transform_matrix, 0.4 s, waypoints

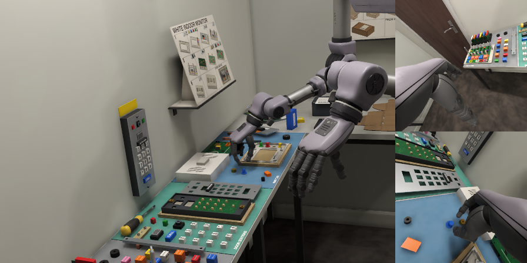R 423 -305 55, 0 1 -100, 99 -16 0, 11, tips 15 28 124, 22 65 125, 5 43 74, -11 40 66, -27 38 59. L 593 425 283, 0 0 -100, -100 0 0, 96, tips 15 12 123, 26 -105 124, 5 -106 125, -16 -106 122, -40 -102 103. Base. Camera 1113 1197 706, -31 -90 -30, -93 36 -11
right matrix: 0.159 0.987 0.003 0.423 0.987 -0.159 0.005 -0.305 0.006 0.002 -1.000 0.055; gripper: 0.011; thumb: 0.015 0.028 0.124; index: 0.022 0.065 0.125; middle: 0.005 0.043 0.074; ring: -0.011 0.040 0.066; little: -0.027 0.038 0.059
left matrix: 0.000 -1.000 0.001 0.593 -1.000 0.000 0.001 0.425 -0.001 -0.001 -1.000 0.283; gripper: 0.096; thumb: 0.015 0.012 0.123; index: 0.026 -0.105 0.124; middle: 0.005 -0.106 0.125; ring: -0.016 -0.106 0.122; little: -0.040 -0.102 0.103
base: 0.000 0.000 0.000

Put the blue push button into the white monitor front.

right matrix: 0.151 0.989 0.003 0.428 0.989 -0.151 0.005 -0.300 0.006 0.002 -1.000 0.023; index: 0.021 0.065 0.125; little: -0.027 0.037 0.059
left matrix: 0.000 -1.000 0.000 0.593 -1.000 0.000 0.000 0.425 0.000 0.000 -1.000 0.283
